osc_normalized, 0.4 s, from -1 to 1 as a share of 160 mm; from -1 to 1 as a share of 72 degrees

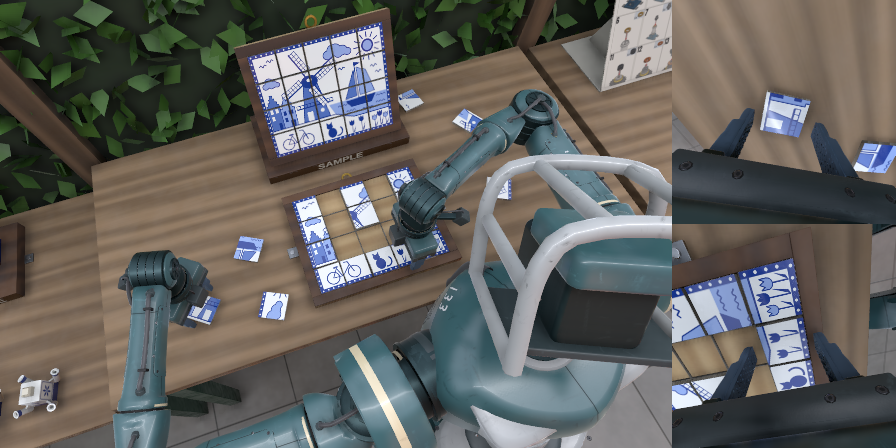R 284 -2 40, 0 -1 -100, -99 16 -1, 69. L 381 436 38, 0 0 -100, 71 -71 0, 69. Base. Camera 37 261 864, 40 -17 -90, -46 -89 -4

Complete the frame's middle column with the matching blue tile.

[0.259, -0.347, 0.105, 0.001, 0.000, 0.070, -0.26, 0.000, 0.000, 0.000, 0.000, 0.000, 0.000, -0.26, 0.000, 0.000, 0.000]
